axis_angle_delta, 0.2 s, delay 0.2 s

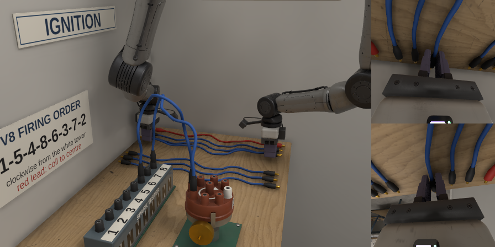R 291 -41 31, -1 -6 -100, 100 -9 0, 14. L 327 424 32, 1 6 -100, -100 10 0, 15. Base. Camera -856 -17 560, 91 22 -35, 24 -97 0

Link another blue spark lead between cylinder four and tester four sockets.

right position: -4.0 0.6 8.9; rotation: 0.99 -0.09 0.09 13.7; gripper: 0.0
left position: -4.1 -2.7 8.6; rotation: -0.84 0.27 -0.47 13.2; gripper: 0.0
base: 0.0 0.0 0.0
